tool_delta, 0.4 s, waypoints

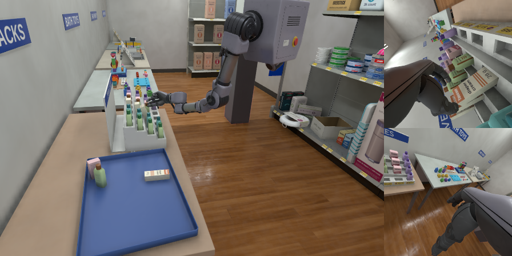R 250 273 1677, 0 100 0, -71 0 71, 96, tips 15 -12 123, 26 105 124, 5 106 125, -16 106 122, -40 102 103. L -257 541 1426, -94 27 -20, 21 0 -98, 52, tips 14 -12 124, 23 -79 125, 5 -79 126, -11 -40 63, -27 -38 57. Base. Camera 742, 1 44 90, 100 -3 0

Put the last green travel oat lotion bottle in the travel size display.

R500500500 L440516488495502499498t501498500i500500500m500500500r500500504l500500502
